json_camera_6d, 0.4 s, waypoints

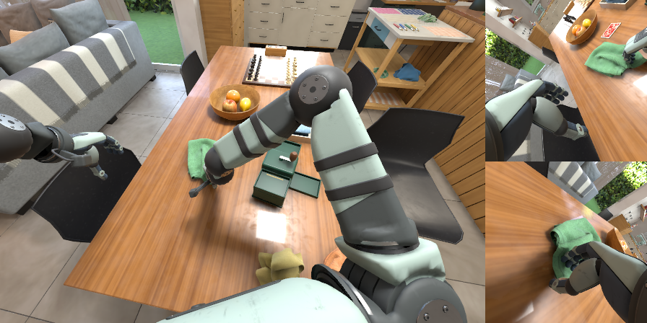R -111 71 638, 0 62 78, -44 -71 56, 37, tips 13 14 104, 18 64 105, 3 63 105, -11 64 102. L -329 2 434, 0 63 78, 0 78 -63, 66, tips 12 0 104, 17 -78 105, 3 -79 105, -11 -79 102. Base. Head -15 52. Camera 1310, 0 -61 -79
{"right": {"position": [-0.111, 0.071, 0.638], "rotation": [-0.900, 0.341, -0.272, -0.436, -0.705, 0.559], "gripper": 0.037, "thumb": [0.013, 0.014, 0.104], "index": [0.018, 0.064, 0.105], "middle": [0.003, 0.063, 0.105], "ring": [-0.011, 0.064, 0.102]}, "left": {"position": [-0.329, 0.002, 0.434], "rotation": [1.000, 0.000, 0.001, 0.001, 0.781, -0.625], "gripper": 0.066, "thumb": [0.012, 0.000, 0.104], "index": [0.017, -0.078, 0.105], "middle": [0.003, -0.079, 0.105], "ring": [-0.011, -0.079, 0.102]}, "base": [0.000, 0.000, 0.000], "head": [-0.261, 0.906]}

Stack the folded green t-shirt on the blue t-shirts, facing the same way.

{"right": {"position": [-0.111, 0.072, 0.640], "rotation": [-0.900, 0.342, -0.272, -0.437, -0.703, 0.562], "gripper": 0.028, "thumb": [0.013, 0.019, 0.104], "index": [0.018, 0.059, 0.105], "middle": [0.004, 0.058, 0.105], "ring": [-0.011, 0.059, 0.102]}, "left": {"position": [-0.329, 0.002, 0.435], "rotation": [1.000, -0.001, 0.000, 0.001, 0.780, -0.625], "gripper": 0.066, "thumb": [0.012, 0.000, 0.105], "index": [0.017, -0.079, 0.105], "middle": [0.003, -0.080, 0.105], "ring": [-0.010, -0.079, 0.102]}, "base": [0.000, 0.000, 0.000], "head": [-0.259, 0.907]}
